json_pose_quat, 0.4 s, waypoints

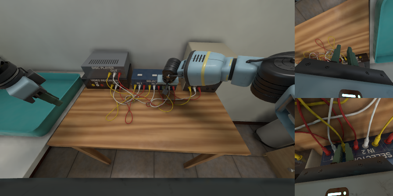R 673 -112 47, 40 -1 -91, 3 100 0, 11. L 432 336 204, 20 -15 -97, 57 82 0, 21. Base. Head 0 49. Camera 202 0 482, 66 0 -75, 0 -100 0
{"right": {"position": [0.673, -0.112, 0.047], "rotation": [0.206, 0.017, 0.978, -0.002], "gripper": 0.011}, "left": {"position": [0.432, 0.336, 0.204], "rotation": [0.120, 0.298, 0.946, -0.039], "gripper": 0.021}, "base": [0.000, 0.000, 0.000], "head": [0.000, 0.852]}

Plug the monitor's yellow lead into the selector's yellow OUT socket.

{"right": {"position": [0.670, -0.112, 0.047], "rotation": [0.205, 0.017, 0.979, -0.003], "gripper": 0.021}, "left": {"position": [0.431, 0.336, 0.204]}}
